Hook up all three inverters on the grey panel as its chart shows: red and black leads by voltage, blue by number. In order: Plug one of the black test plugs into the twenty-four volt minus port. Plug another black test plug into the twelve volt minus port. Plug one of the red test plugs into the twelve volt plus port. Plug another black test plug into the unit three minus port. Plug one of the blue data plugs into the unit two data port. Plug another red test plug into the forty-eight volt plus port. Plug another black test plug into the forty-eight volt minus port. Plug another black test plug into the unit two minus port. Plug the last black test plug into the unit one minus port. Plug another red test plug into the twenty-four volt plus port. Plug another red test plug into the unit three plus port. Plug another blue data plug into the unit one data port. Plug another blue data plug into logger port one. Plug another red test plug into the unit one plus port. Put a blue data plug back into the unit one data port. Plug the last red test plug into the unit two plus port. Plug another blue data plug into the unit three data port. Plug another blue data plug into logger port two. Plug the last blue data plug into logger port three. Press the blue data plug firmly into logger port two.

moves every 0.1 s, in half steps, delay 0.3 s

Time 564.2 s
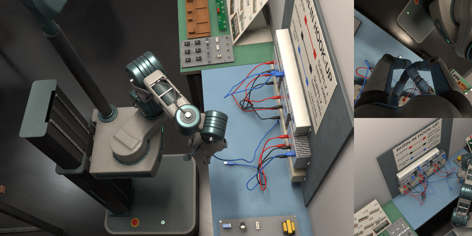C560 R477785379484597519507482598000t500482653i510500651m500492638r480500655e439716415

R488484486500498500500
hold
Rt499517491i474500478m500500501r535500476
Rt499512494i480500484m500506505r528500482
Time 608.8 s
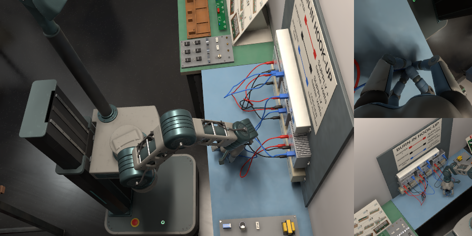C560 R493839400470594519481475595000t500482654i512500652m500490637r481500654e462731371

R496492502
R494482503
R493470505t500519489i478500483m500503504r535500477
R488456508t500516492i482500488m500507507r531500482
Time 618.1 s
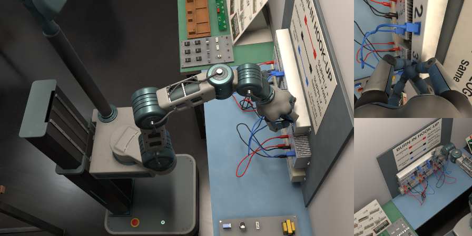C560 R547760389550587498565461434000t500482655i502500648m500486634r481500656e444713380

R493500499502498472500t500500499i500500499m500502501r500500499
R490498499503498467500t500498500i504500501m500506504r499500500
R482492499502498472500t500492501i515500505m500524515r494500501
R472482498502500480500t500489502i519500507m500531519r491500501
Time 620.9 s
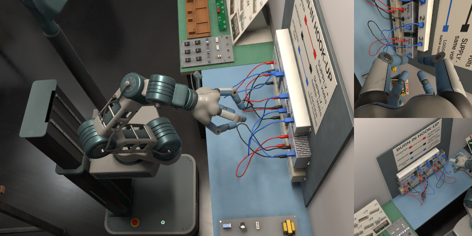C560 R505737382574567502549447431040t500470657i529500657m500529657r471500657e400730367

R534532564500500479500t500501500i501500500m500501500r501500500
R540540575500500473500t500504499i494500498m500494498r506500498
R540540575500500470500t500499500i501500500m500501500r499500500e520534493
R529530554502500477500t500503499i495500499m500495499r504500499
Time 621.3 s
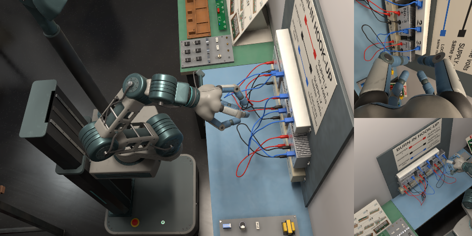C560 R509740389580560502545444430036t500472657i527500657m500527657r473500657e401733367

R517516532501498487500t500499500i502500501m500502501r497500501
R511508515501500493500
R510508512500500494500t500498501
R511510515500500494500
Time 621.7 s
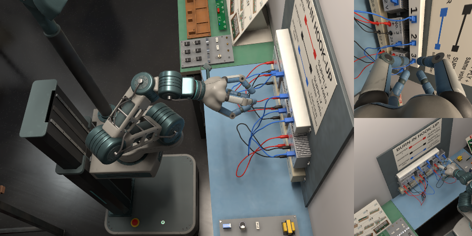C560 R516747402589546502534437430032t500474657i525500656m500525656r475500656e404738366

R509510514500498494500
R510508512501500493500
R510510512503500494500e536496476
R512512514501500496500e595490440
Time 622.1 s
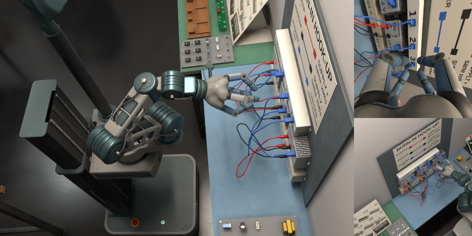C560 R519749405591542503532436430036t500472657i527500657m500527657r472500657e406738366

R515508511500500494500e638478431
R523506507500502492500e622444452
R520508510498502490500e573416480
R517512508499502489500e520426505
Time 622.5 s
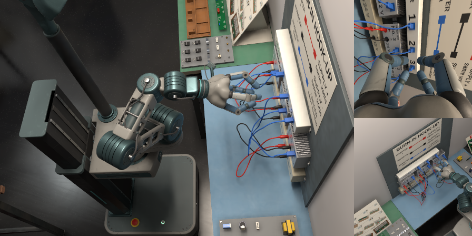C560 R521751407592539503530435430036t500472657i527500657m500527657r472500657e415737360

R519514512499500489500e493446523
R522516512500498492500e486464530
R527520509500498492500t500501500i499500500m500499500r501500500e487468535
R534528504501498490500t500505498i494500498m500494498r506500498e494470546
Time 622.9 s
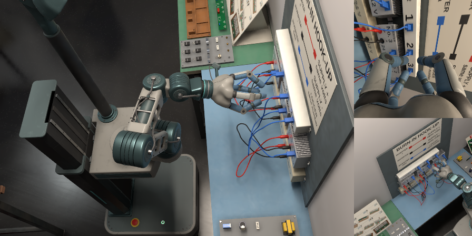C560 R526753410595531502523433430036t500472657i527500657m500527657r472500657e430722356

R538536502501500490500t500501500i499500500m500499500r501500500e504472555
R531540501501500493500t500505499i493500498m500493498r507500498e511480550
R521538500t500498501i502500501m500502501r498500501
R513526498500498497500
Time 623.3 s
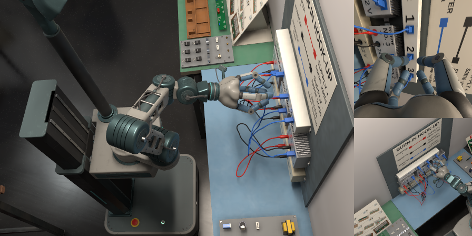C560 R533758411597525502519431430030t500475656i524500656m500524656r475500656e429715366

R507516498
hold
R501502501
hold
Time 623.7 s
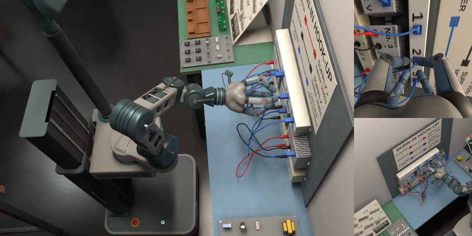C560 R536764411597522503518431430033t500474657i525500657m500526657r474500657e432713372

hold
R501500499t500502500i499500500m500499500r501500500
R504500498t500503499i496500499m500495499r505500499
R506498500t500513494i481500491m500481491r520500491
Rt500504501i497500501m500497501r504500501
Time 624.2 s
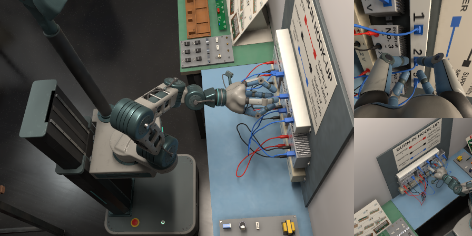C560 R536764411597522503518431430033t500473657i526500657m500526657r474500657e432713373

R503498500t500501502i500500502m500500502r501500502
Rt500498503i504500504m500504504r496500504
Rt500504501i499500502m500499502r501500502
R501500501t500505500i497500501m500497501r504500501
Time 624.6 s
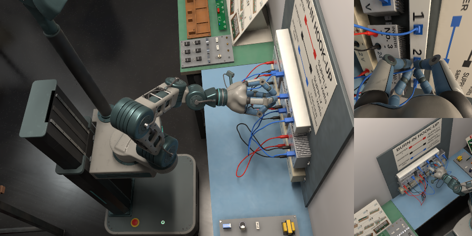C560 R537764411597522503518431430019t500480657i518500656m500518656r483500656e432713373

R501498501t500505500i496500500m500496500r504500500
Rt500506500i495500500m500495500r505500500
R501498499t500505500i495500500m500495500r505500500
R503498500t500506500i495500500m500495500r505500500
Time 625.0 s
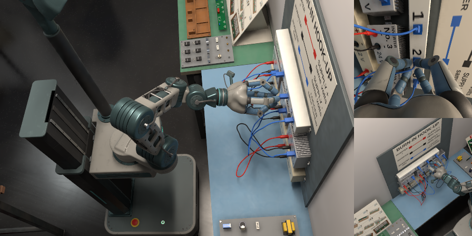C560 R538764411597522503518431430014t500484658i517500658m500517658r484500658e432713373

R508498500t500506500i495500500m500495500r505500500
R514500499t500506500i495500500m500495500r506500500
R517502499t500507499i494500500m500494500r507500499
R517502502t500505498i497500499m500497499r505500498
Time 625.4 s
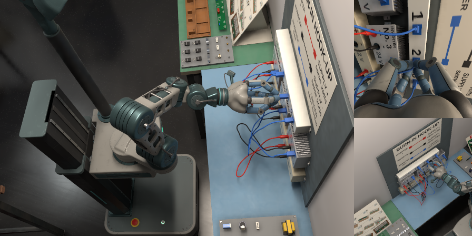C560 R538764411597522503518431430004t500489659i513500658m500512658r488500658e432713373

R521502503t500518489i478500486m500478486r524500485
R523502502t500529480i462500471m500462471r539500470
Rt500536473i454500459m500454459r547500458
R517502502r546500458
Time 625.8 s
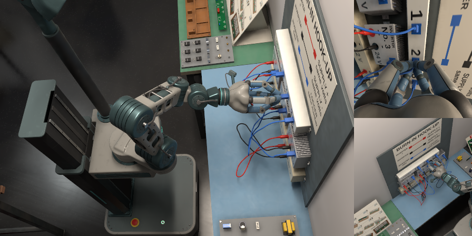C560 R539763411597522503518431430001t500491659i511500658m500511658r490500659e432713374

hold
hold
hold
R514504502t500534474i455500460m500455460r545500459
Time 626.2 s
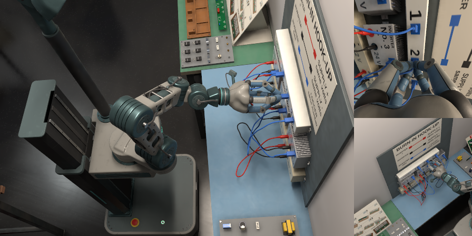C560 R539763411598522503517431430000t500492659i510500658m500511658r491500658e432713374

R511506502t500526481i464500472m500464472r536500471
R507506501t500500495i492500491m500492491r507500491
R504506501t500497498i501500498m500500498r498500498
Rt500482500i516500500m500515500r483500500
R499502501t500479500i521500501m500520501r478500500
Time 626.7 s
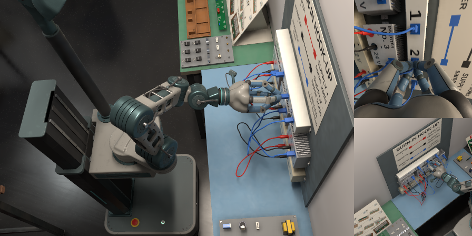C560 R539763411598521503517431430000t500491659i510500658m500511658r491500658e432713374

R494498500t500484500i522500501m500522501r482500500
R489496501500502503500t500497500i506500500m500508500r495500500
R482490499500502508500t500500501i501500500m500502500r499500500
R480480501499500516500m500498501r501500501
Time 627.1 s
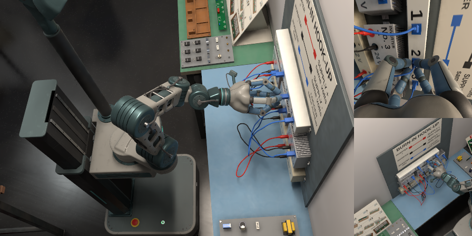C560 R540764411597522503518431430025t500477658i521500657m500521657r479500657e432713374

R480474498499500516500i499500500
R482474499499500516500i500500501r499500500
R476464500499500518500t500499500r499500500
R463448496500500524500t500498500i501500500m500501500
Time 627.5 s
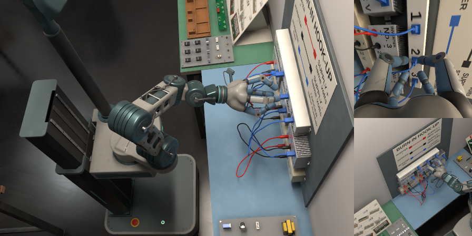C560 R536761411596529502522432430039t500472658i529500657m500530657r472500657e428714367

R450440490500500527500r499500500e481496464
R440442486500500527500i501500500r498500500e487494469
R430446476498500526500i501500500
R428450478498500523500t500499500i501500500m500501500
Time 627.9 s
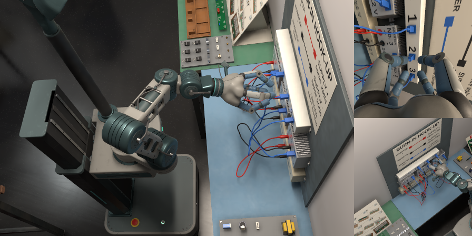C560 R529752410590543502532436430040t500470658i529500658m500529658r471500657e425715360

R431456478500500521500i501500500e504496487
R435462476499502518500e489488501
R451472480499502513500e481488509
R468484490499502510500e481492512
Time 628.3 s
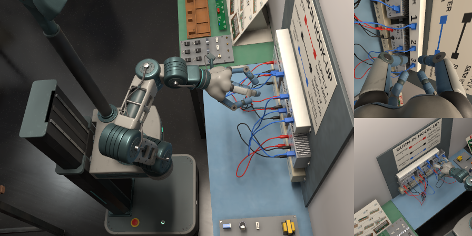C560 R514742406582557503543442431042t500469658i530500658m500530658r469500657e425715354

R487494496e488496510
R497498497
hold
hold
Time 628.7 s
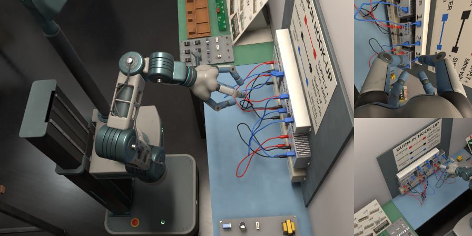C560 R505737403576564503548446431043t500469658i531500658m500531658r469500657e421714356

hold
hold
hold
hold
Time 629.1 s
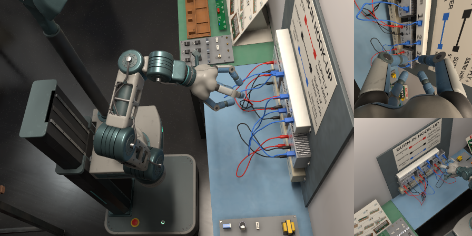C560 R505737403576565502548446430043t500469658i531500658m500531658r469500657e421714356

hold
hold
hold
hold
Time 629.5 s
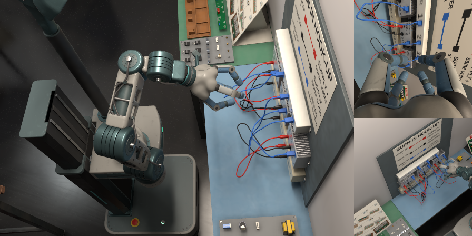C560 R505737403576565502548446430043t500469658i531500658m500531658r469500657e421714356

hold
hold
hold
hold
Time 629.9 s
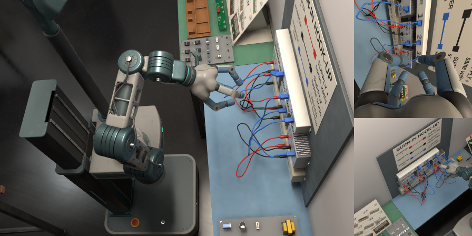C560 R505737403576565502547446430043t500469658i531500658m500531658r469500657e421714356

done
